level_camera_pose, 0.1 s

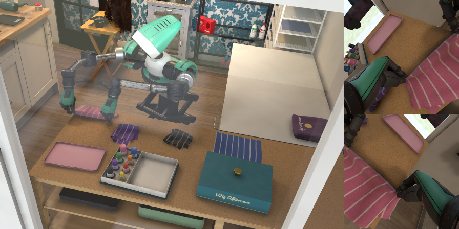R -495 1164 1569, 4 99 17, -4 17 -99, 0, tips 14 39 126, 23 50 126, 4 52 126, -10 43 56, -22 42 51. L -286 1163 1518, 4 98 18, 41 -18 90, 0, tips 12 -40 126, 24 -48 125, 1 -50 126, -10 -43 56, -22 -41 51. Base. Camera 1993, 4 59 81, 100 -7 0
R376791642504599517496517401000t500500500i500500500m500500500r500500500l500500500 L428791630504598518541482590000t500500500i500500500m500500500r500500500l500500500 B500500500

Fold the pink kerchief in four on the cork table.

R375791639503599516496516401000t504527490i498491496m501488493r499500500l501499500 L427791626504598518541482590000t505475490i497508497m504512493r500501500l500500501
